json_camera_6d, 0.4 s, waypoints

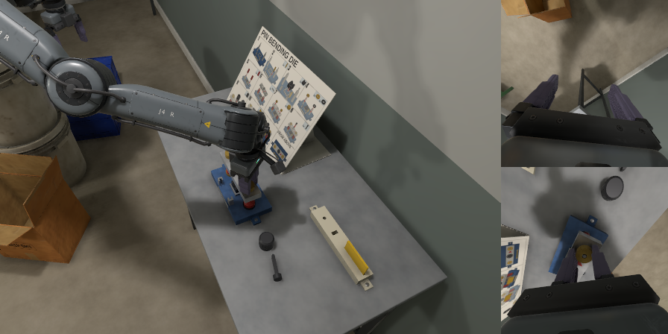R -4 46 880, 1 65 76, -47 67 -57, 29. L -624 -429 1164, 1 65 76, 45 -68 58, 94. Base. Camera 818, -1 -65 -76
{"right": {"position": [-0.004, 0.046, 0.880], "rotation": [0.881, 0.357, -0.312, -0.474, 0.671, -0.570], "gripper": 0.029}, "left": {"position": [-0.624, -0.429, 1.164], "rotation": [-0.893, -0.338, 0.296, 0.449, -0.680, 0.579], "gripper": 0.094}, "base": [0.000, 0.000, 0.000]}

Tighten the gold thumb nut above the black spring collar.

{"right": {"position": [-0.004, 0.045, 0.879], "rotation": [0.224, 0.740, -0.634, -0.975, 0.173, -0.141], "gripper": 0.019}, "left": {"position": [-0.624, -0.429, 1.164], "rotation": [-0.893, -0.337, 0.296, 0.449, -0.680, 0.579], "gripper": 0.094}, "base": [0.000, 0.000, 0.000]}
